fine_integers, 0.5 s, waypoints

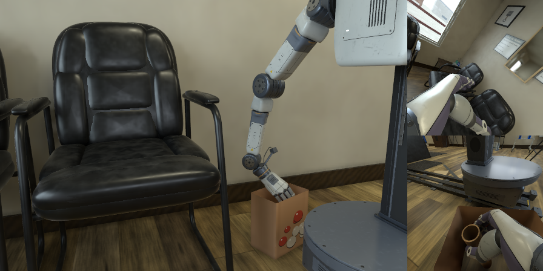R 51 -436 202, -56 -17 -81, -15 98 -10, 37, tips 15 19 124, 21 70 125, 4 72 126, -12 67 121, -27 67 109. L 613 56 1146, -15 -96 -22, -99 16 -5, 96, tips 15 12 123, 21 -106 124, 4 -106 125, -13 -107 122, -28 -104 102. Camera 739 632 743, -28 -94 -21, -96 29 -3
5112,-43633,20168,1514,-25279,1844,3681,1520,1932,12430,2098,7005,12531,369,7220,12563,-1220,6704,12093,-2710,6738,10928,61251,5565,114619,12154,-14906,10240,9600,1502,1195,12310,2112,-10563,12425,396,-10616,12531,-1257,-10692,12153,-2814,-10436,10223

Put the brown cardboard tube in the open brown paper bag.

5113,-43641,19366,1527,-25304,1884,2192,1635,2922,12336,2016,6495,12428,448,6892,12444,-1220,6604,12093,-2701,6737,10930,61249,5569,114617,12151,-14902,10244,9600,1502,1195,12310,2112,-10563,12425,396,-10616,12531,-1257,-10692,12153,-2814,-10436,10223
